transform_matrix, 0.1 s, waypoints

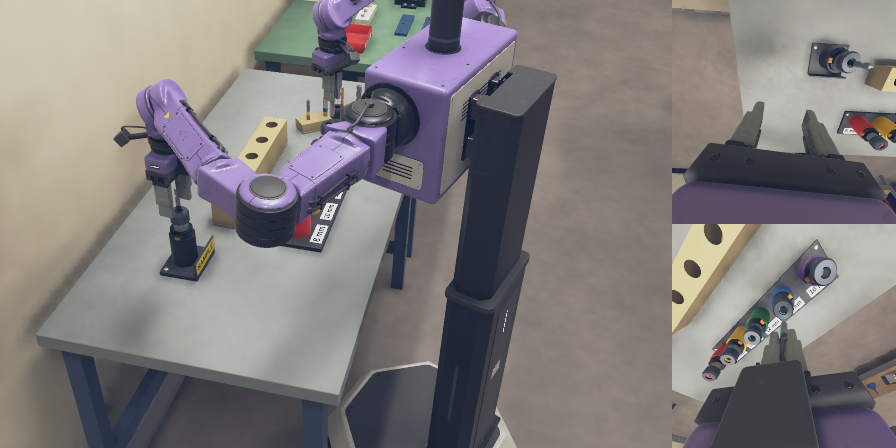R 417 -181 239, 0 -1 -100, -23 -97 1, 11. L 389 420 273, 0 0 -100, 20 -98 0, 55. Base. Camera -513 1283 1125, 42 -68 -60, -84 -54 1
right matrix: 0.974 -0.227 0.000 0.417 -0.227 -0.974 -0.010 -0.181 0.003 0.010 -1.000 0.239; gripper: 0.011
left matrix: 0.980 0.199 0.005 0.389 0.199 -0.980 0.003 0.420 0.005 -0.002 -1.000 0.273; gripper: 0.055
base: 0.000 0.000 0.000

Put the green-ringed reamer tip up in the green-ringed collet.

right matrix: 0.974 -0.225 0.002 0.398 -0.225 -0.974 0.001 -0.099 0.002 -0.002 -1.000 0.226; gripper: 0.000
left matrix: 0.982 0.188 0.004 0.390 0.188 -0.982 0.004 0.420 0.004 -0.003 -1.000 0.273
